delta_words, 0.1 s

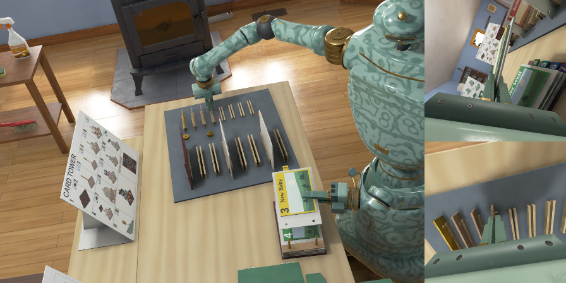R -206 1222 1535, 0 100 1, 99 0 15, 3. L 106 1145 947, -97 1 22, 6 98 18, 6. Base. Camera 1257, -11 67 73, 99 16 0

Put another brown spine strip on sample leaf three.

R up 3 near 1 tipaway 0 close 3 L right 0 tipaway 0 close 6 B500500500
